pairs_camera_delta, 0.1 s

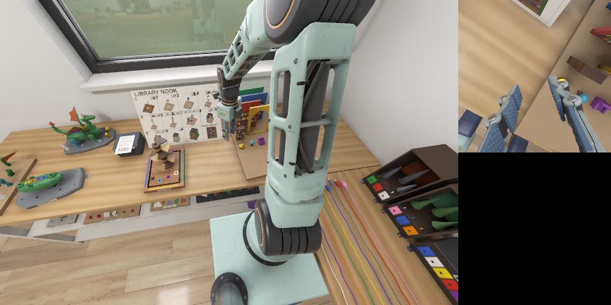R 1 -90 728, 0 58 82, 53 -69 49, 44. Base. Head -10 55. Camera 1479, 0 -57 -82

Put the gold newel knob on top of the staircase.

position x=+48 y=+8 z=+33 rotation rx=+0.5 ry=+0.9 rz=+1.2 | base forward=+0 left=+0 turn_left=+0.0
